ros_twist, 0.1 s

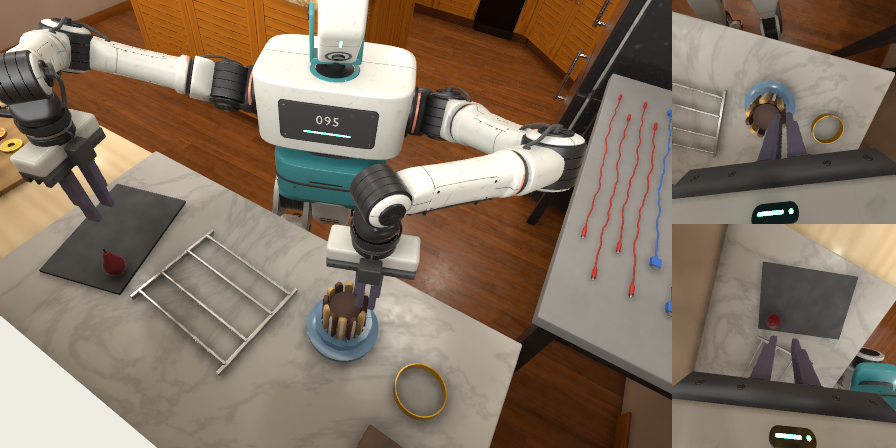R 399 -379 1056, 0 0 -100, -99 12 0, 27. L 473 127 1010, 0 4 -100, 2 100 4, 9. Base. Camera 812 98 1618, -63 -6 -77, -15 99 5

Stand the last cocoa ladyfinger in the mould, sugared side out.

right_twist: {linear: {x: 0.000, y: 0.000, z: 0.000}, angular: {x: 0.00, y: 0.00, z: 0.00}}
right_gripper: {position: 0.027}
left_twist: {linear: {x: 0.003, y: 0.001, z: -0.013}, angular: {x: 0.00, y: 0.00, z: 0.00}}
left_gripper: {position: 0.007}
cmd_vel: {linear: {x: 0.000, y: 0.000}, angular: {z: 0.00}}
